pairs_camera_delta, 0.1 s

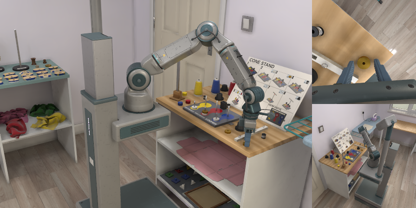R 413 168 1517, -2 92 40, -22 38 -90, 46. Base. Camera 1524, 1 -92 -39

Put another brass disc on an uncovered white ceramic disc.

position x=+0 y=+6 z=+3 rotation rx=-0.1 ry=+0.0 rz=+0.0 | base forward=+0 left=+0 turn_left=+0.0
